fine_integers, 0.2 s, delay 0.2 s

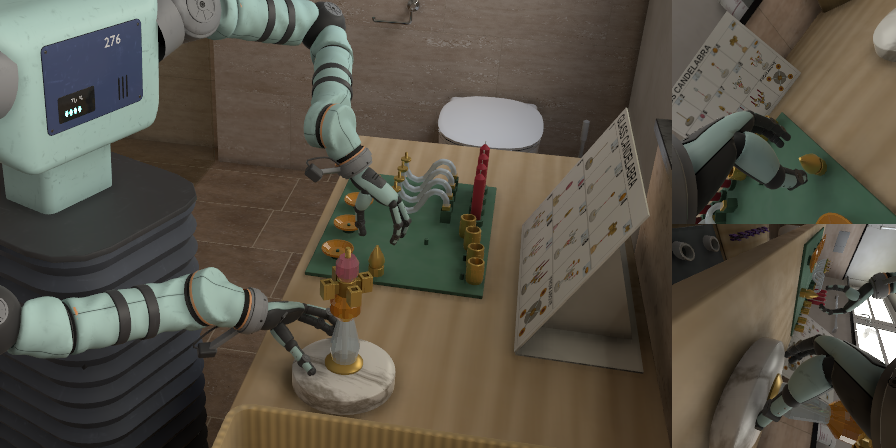R 468 35 41, 80 12 -59, -10 99 6, 80, tips 8 -6 104, 17 86 104, 3 86 105. L 395 313 88, 0 0 -100, -97 -22 0, 44, tips 12 -11 105, 20 -68 106, 5 -68 106. Base. Camera 1036 -834 818, -47 74 -48, 84 55 2
46835,3500,4066,-799,21987,1257,7986,849,-634,10401,1691,8632,10384,343,8592,10545,39452,31312,8781,-24539,19548,36,4422,1245,-1104,10455,2006,-6784,10565,492,-6788,10563,0,0,0

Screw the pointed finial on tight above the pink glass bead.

46919,3405,3409,-857,22084,1415,6308,1251,-196,10585,1732,8371,10618,343,8406,10546,39555,31084,5303,-24595,19593,-58,4453,1259,-1081,10456,2003,-6803,10566,489,-6795,10560,13,-10,-3
